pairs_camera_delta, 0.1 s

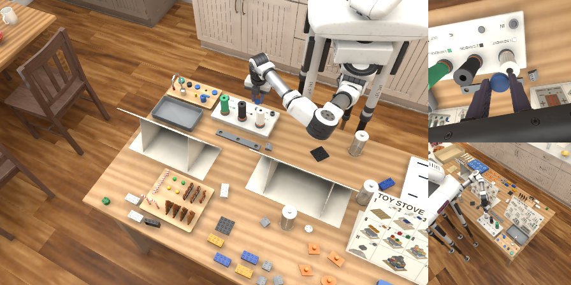R 196 -192 1577, 7 56 82, 91 30 -29, 28. Base. Camera 2249, -8 -56 -82

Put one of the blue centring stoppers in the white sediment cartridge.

position x=+16 y=+21 z=+7 rotation rx=+0.4 ry=+2.4 rz=+2.6 grip=-28
